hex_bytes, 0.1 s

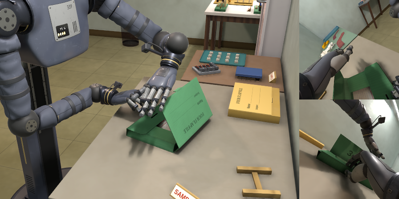R -4 608 1098, 71 60 -38, 50 -80 -32, 14, tips 15 37 122, 22 65 126, 4 67 126, -12 65 122, -27 58 109. L 16 515 953, -6 99 -14, 45 15 88, 7, tips 65 -95 80, 23 -79 105, 4 -154 102, -17 -145 97, -40 -123 85. Base. Camera 1392, 0 45 89, 100 0 0

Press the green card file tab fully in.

800800800800800800FFC80080080080080080080080080080080080080080080083290D76C8437C97B0EF3800800800800800800800800800800800800800800800800800800
